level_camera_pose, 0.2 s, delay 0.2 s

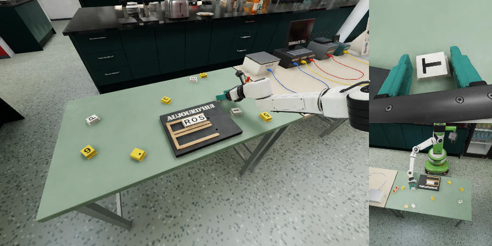R 217 466 651, -52 60 60, 76 0 66, 60. Base. Head -29 47. Camera 495, 0 73 68, 100 0 0
R554617413448560560576500566060 B500500500 E500500

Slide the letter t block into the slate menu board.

R554616413448560560576500565034
